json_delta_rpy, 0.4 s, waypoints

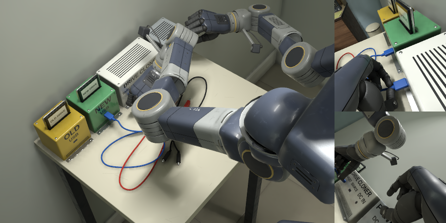R 640 -3 104, 44 76 -47, -5 54 84, 11, tips 15 29 124, 15 66 125, 6 43 74, -10 40 66, -21 39 59. L 596 207 30, 29 12 -95, 27 -96 -4, 0, tips 17 -36 106, 19 -53 107, 6 -45 65, -10 -42 58, -22 -41 52. Base. Camera -228 610 1112, 53 -32 -78, -59 -80 -7

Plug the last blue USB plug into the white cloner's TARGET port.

{"right": {"position": {"x": -2.0, "y": 0.0, "z": 1.3}, "rotation": {"roll": 0.0, "pitch": -0.1, "yaw": 0.0}, "thumb": {"thumb_x": -0.1, "thumb_y": 0.1, "thumb_z": 0.0}, "index": {"index_x": -0.3, "index_y": 0.3, "index_z": -0.1}, "middle": {"middle_x": -0.2, "middle_y": 0.2, "middle_z": -0.3}, "ring": {"ring_x": -0.1, "ring_y": -0.1, "ring_z": -0.6}, "little": {"little_x": 0.3, "little_y": 0.1, "little_z": 0.1}}, "left": {"position": {"x": -2.4, "y": 0.6, "z": 0.8}, "grip": 0.09, "thumb": {"thumb_x": 0.7, "thumb_y": 5.6, "thumb_z": 0.2}, "index": {"index_x": -1.0, "index_y": -11.0, "index_z": 1.0}, "middle": {"middle_x": 0.3, "middle_y": 1.8, "middle_z": 9.2}, "ring": {"ring_x": -0.1, "ring_y": 0.6, "ring_z": 6.5}, "little": {"little_x": 1.0, "little_y": 2.0, "little_z": 7.0}}, "base": {"forward": -0.7, "left": 0.0, "turn_left": 0.0}}
